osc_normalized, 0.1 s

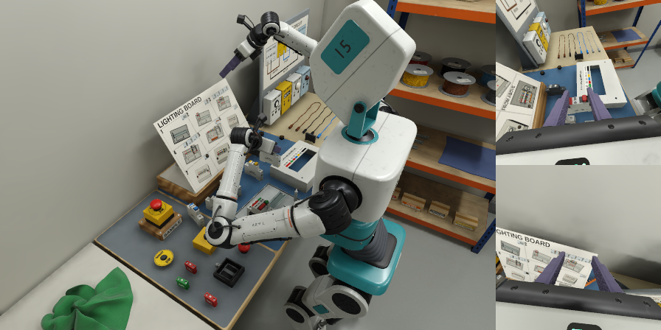R 646 -160 398, 66 9 -74, 14 -99 0, 66. L 393 -78 171, -1 -76 -65, -100 1 0, 44. Base. Camera -84 799 926, 43 -63 -65, -84 -55 -2

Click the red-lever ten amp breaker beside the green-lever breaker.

[0.000, 0.000, 0.000, 0.000, 0.000, 0.000, -0.04, -0.070, 0.128, -0.034, 0.005, -0.001, -0.012, 0.47, 0.000, 0.000, 0.000]
